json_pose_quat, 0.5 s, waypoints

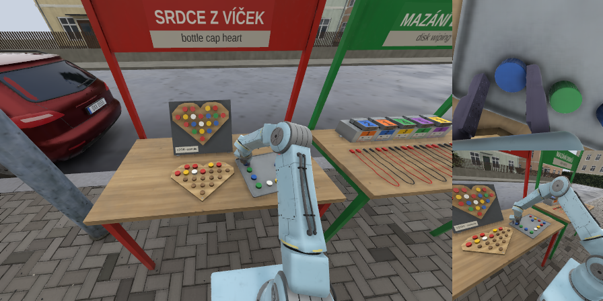R 690 -24 23, 24 -25 -94, -71 -71 1, 42. Base. Camera 26 176 658, 78 -8 -62, -10 -100 0
{"arm": {"position": [0.690, -0.024, 0.023], "rotation": [0.071, 0.910, -0.376, 0.159], "gripper": 0.042}, "base": [0.000, 0.000, 0.000]}

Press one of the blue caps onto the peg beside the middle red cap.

{"arm": {"gripper": 0.000}}
